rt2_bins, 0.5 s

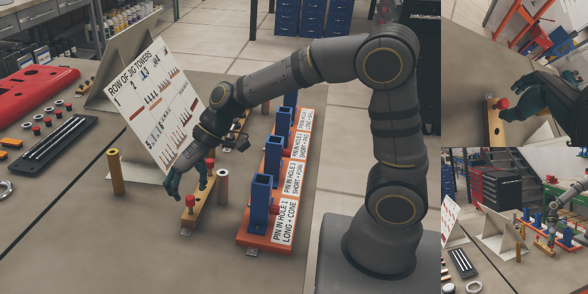R 469 15 979, 0 0 -100, 71 71 0, 47, tips 13 9 105, 18 69 105, 3 69 105. Base. Camera 220 636 1521, 23 -81 -54, -96 -27 0

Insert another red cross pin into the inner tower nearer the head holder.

0 127 126 111 128 128 128 180 128 138 128 128 118 128 128 118 129 128 128 128
